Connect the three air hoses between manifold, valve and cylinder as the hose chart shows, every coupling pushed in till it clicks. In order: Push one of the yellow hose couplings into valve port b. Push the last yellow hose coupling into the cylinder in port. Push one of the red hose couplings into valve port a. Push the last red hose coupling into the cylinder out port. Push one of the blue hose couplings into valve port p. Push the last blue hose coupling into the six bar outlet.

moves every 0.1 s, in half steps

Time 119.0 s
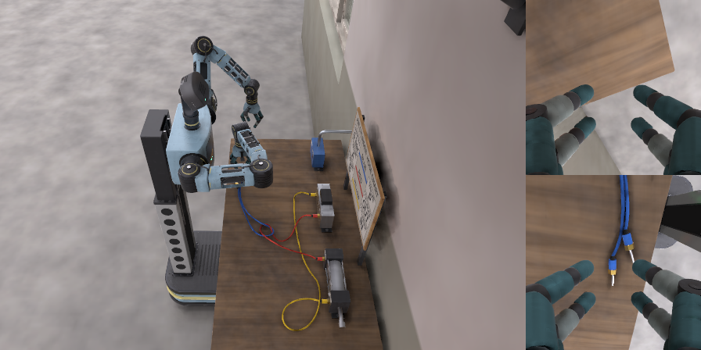C546 R478839592500600500401500489035t518474631i519526631m481526631r481473631e501779519 L489834670499600500408500540036t519526631i519474631m481474631r481526631e430731679

B499509500
hold
hold
hold
hold
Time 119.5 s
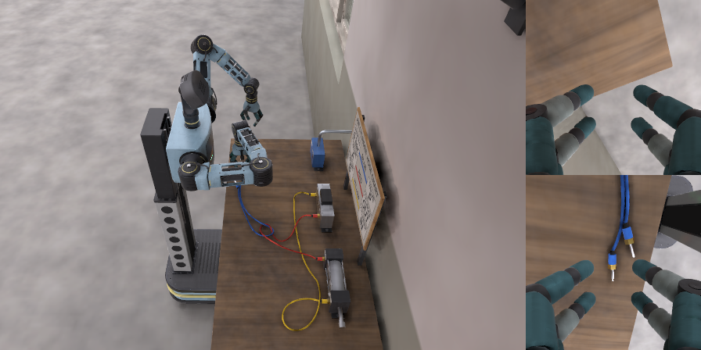C546 R478839594500600500401500489035t518474631i519526631m481526631r481473631e501779521 L489834671499600500408499540036t519526631i519474631m481474631r481526631e430731682

hold
hold
hold
hold
R498518500t500505500i500496500m500495500r500505500
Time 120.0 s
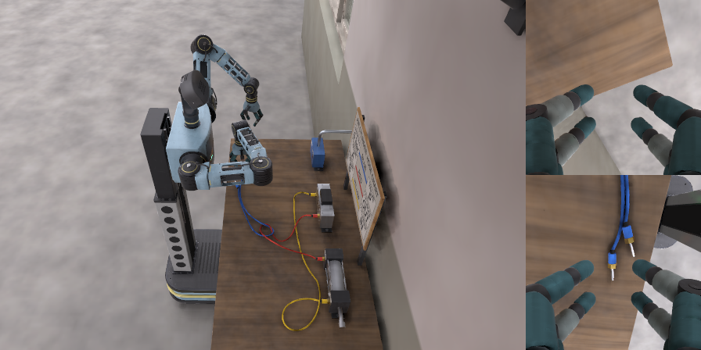C546 R478839594500600500401500489035t518474631i519526631m481526631r481473631e501779521 L489834671499600500408500540036t519526631i519474631m481474631r481526631e430732682

R498538506498500500500t500504499i500493499m500494499r500507499
R496560512t500504500i500496500m500496500r500504500
R496574514496500498500t500506499i500491498m500492498r500509498
R496584516t500499500i500500501m500500501r500501500
R496590516496500498500t500499500i500501500r500499500
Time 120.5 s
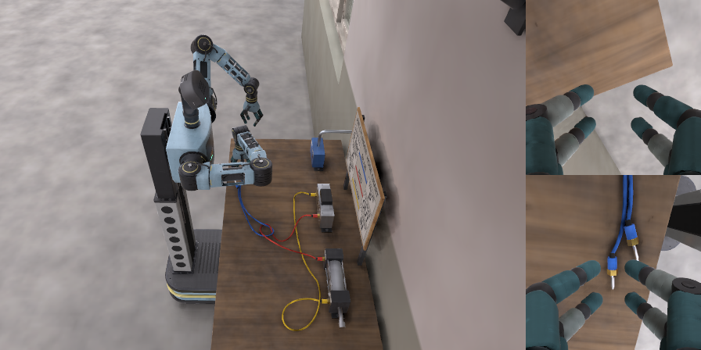C546 R478849596500600498401500489022t518481631i519518630m481519630r481481630e501784526 L489834672499600500408500540036t519526631i519474631m481474631r481526631e430732682

R496588514r500497501
R496582510i500502500m500501500
R498570506
R498558502
R498540496
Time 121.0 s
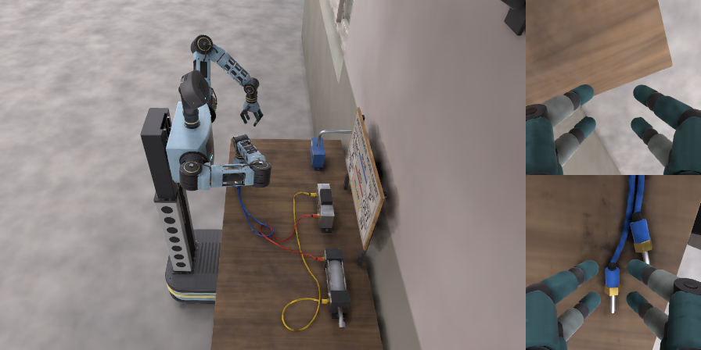C546 R478865599500600496401500489026t518479631i519521631m481521631r481479631e499792530 L489834672499600500408500540036t519526631i519474631m481474631r481526631e430732682

R498524490
R500512484
R500506480
R500504480
R500502484
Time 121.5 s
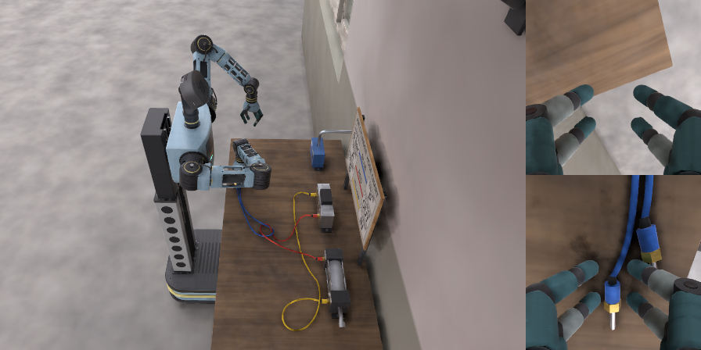C546 R478870597501600497401500489026t518479631i519521631m481521631r481479631e499793528 L489834672499600500408500540036t519526631i519474631m481474631r481526631e430732682

R500504490
R500506494
R498506496
hold
hold
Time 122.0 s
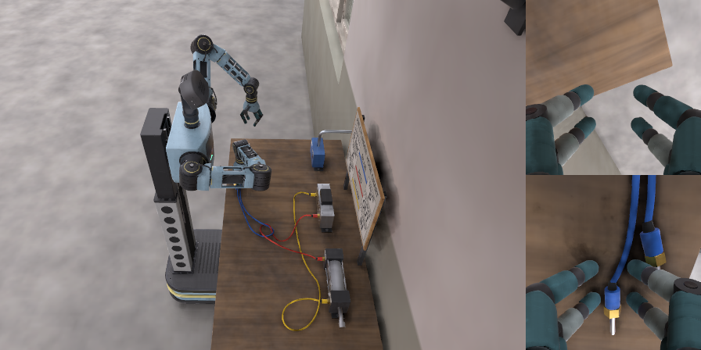C546 R478870596501600497401500489026t518479631i519521631m481521631r481479631e500794527 L489834672499600500408500540036t519526631i519474631m481474631r481526631e430732682

hold
Rt500504500i500496500m500496500r500505500
hold
Rt500504500i500496500
Rt500504500i500496500m500496500r500505500
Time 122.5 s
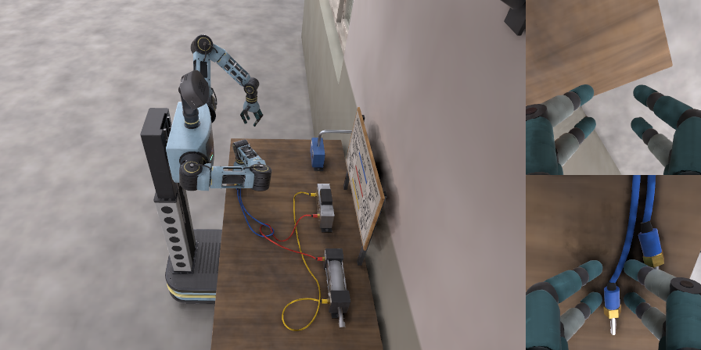C546 R478870596501600498401500489019t518482631i519518631m481519631r481480631e500794527 L489834671499600500408500540036t519526631i519474631m481474631r481526631e430732682

Rt500504500i500496500m500496500r500505500
Rt500504500i500496500m500496500r500505500
Rt500504500i500496500m500496500r500505500
Rt500504500i500496500m500496500r500506500
Rt500504500i500495500m500496500
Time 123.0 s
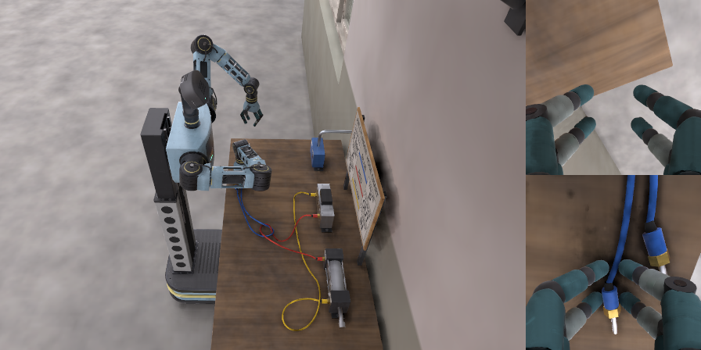C546 R478870596501600498401501489007t518489631i519512631m481513631r481481632e500793527 L489834672499600500408500540036t519526631i519474631m481474631r481526631e430732682

Rt500504500i500495500m500496500r500501499
R496504498498500502500t500504500i500495500m500496500r500501499
Rt500504500i500494500m500501500
Rt500505500i500494499m500501500r500501500
R498504498t500506500i500493499
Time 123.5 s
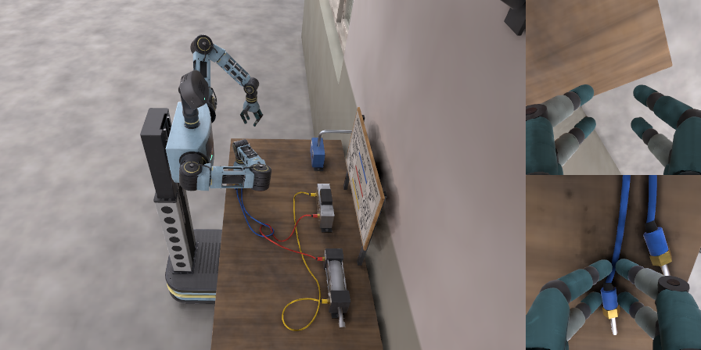C546 R478870596501600497401500489002t518491632i519510632m481512631r481481631e500794527 L489834671499600500408500540036t519526631i519474631m481474631r481526631e430732682

Rt500505498i500492497m500494499r500506499
Rt501512494i500481491m500484493r500516494
Rt501518490i500472484m500475487r500525489
Rt501520489i500470482m500474485r500527487
Ri500471483m500474486r500526488
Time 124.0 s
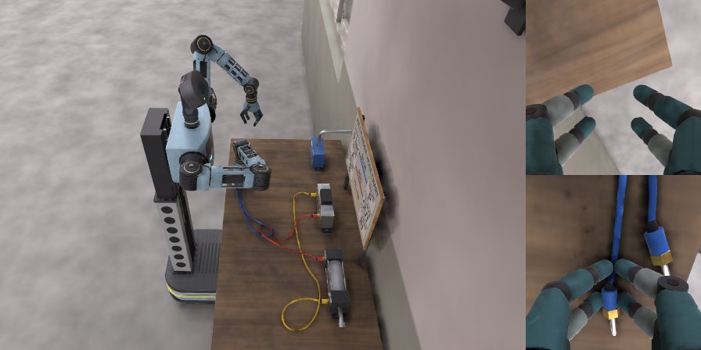C546 R478870596500600497401500489000t518492632i519509632m481510631r481484631e500794527 L489834671499600500408500540036t519526631i519474631m481474631r481526631e430732682

hold
hold
R500480498e502484502
R500452496
R500414496500506500500
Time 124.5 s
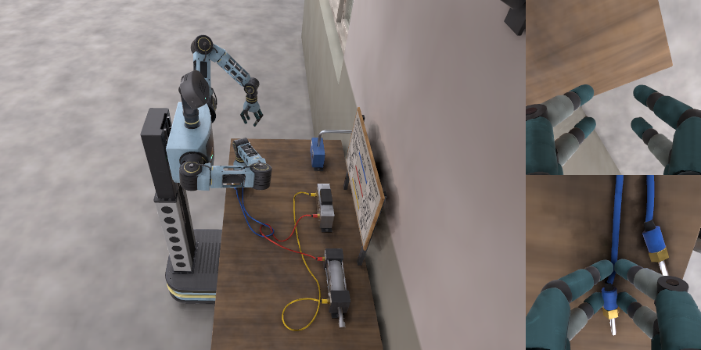C546 R478866595500600497401500489000t518492632i519509632m481510631r481484631e500792527 L489834672499600500408499540036t519526631i519474631m481474631r481526631e430732682

R506392490500516500500
R534396470500534500500
R568414444500554500500
R596444422502570500500
R614470408502582500500
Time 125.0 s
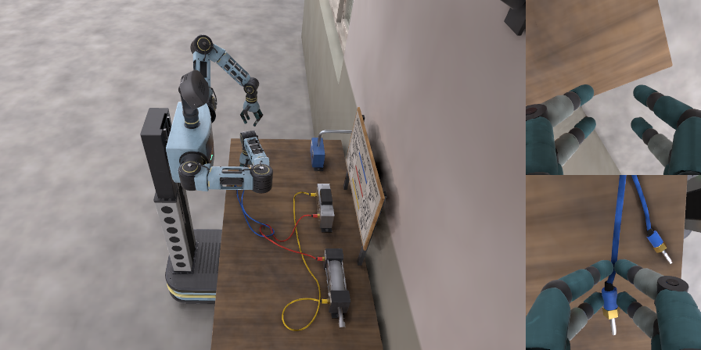C546 R489849587499600498402500520000t518492632i519509632m481510631r481484631e501784516 L489834672499600500408500540036t519526631i519474631m481474631r481526631e430732682

R618490404502588500500e486486394
R618498406500592498500e484494406
R614500408500594498500e480494418
R614500408500594498500
R616500406500592498500
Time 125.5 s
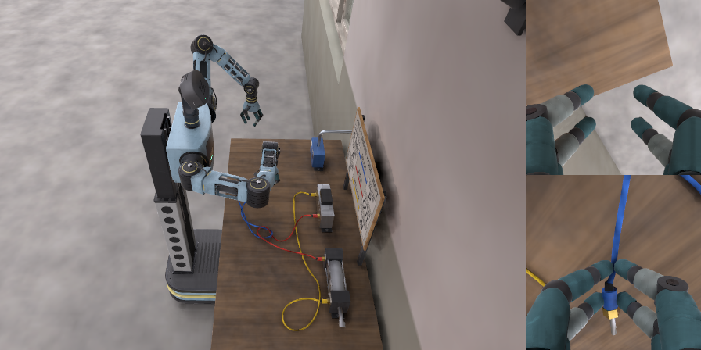C546 R513849569498600500433499574000t518492632i519509632m481510631r481484631e498782496 L489834672499600500408500540036t519526631i519474631m481474631r481526631e430731682

R618500404500592498500
R620502402500590496500
R622506402500586496500
R616522414500576496500e494506486
R604538432498562498500
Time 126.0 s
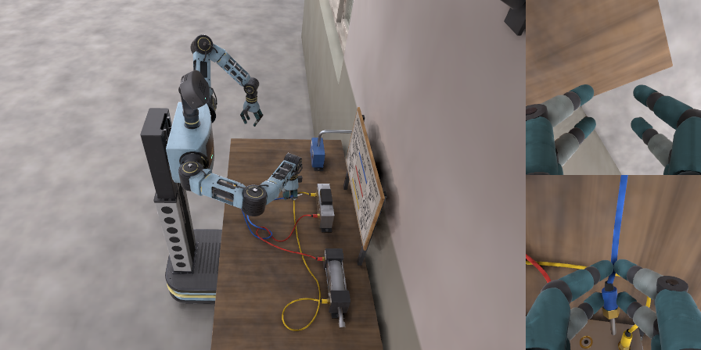C546 R535850552499600501482499598000t518492632i519508632m481510631r481484631e494784488 L489834671499600500408500540036t519526631i519474631m481474631r481526631e430732682

R584550456498542498500
R560554476498524498500
R536540490
hold
R504508500
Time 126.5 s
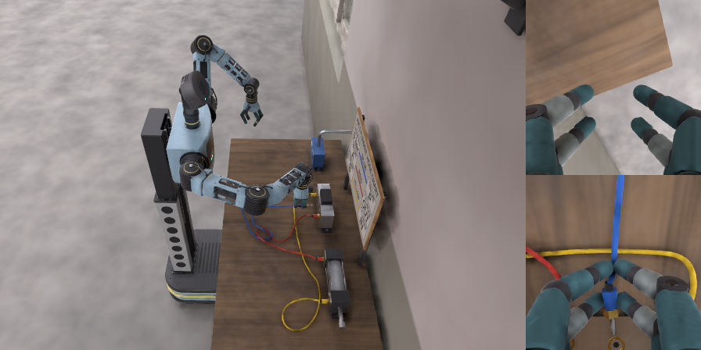C546 R547859546499600500501500600000t518492632i519508632m481510631r481484631e496787492 L489834671499600500408500540036t519526631i519474631m481474631r481526631e429732682

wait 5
R498498500
hold
hold
R498500500
hold
hold
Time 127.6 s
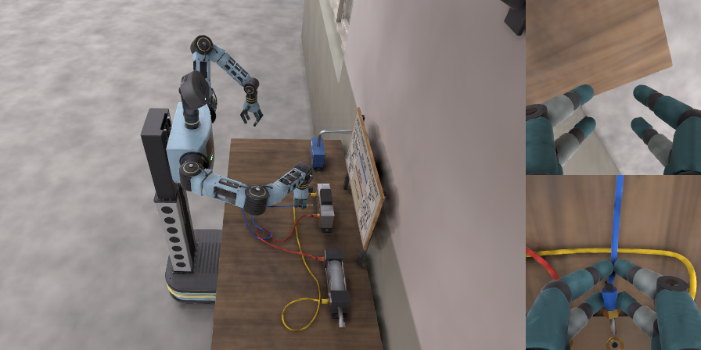C546 R547859547500600500501500600000t518492632i519508632m481510631r481484631e496788492 L489834671499600500408500540036t519526631i519474631m481474631r481526631e429732682

hold
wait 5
R506498500500504504500
R512496504500508508500
R518496506500512512500
R520494508500512512500
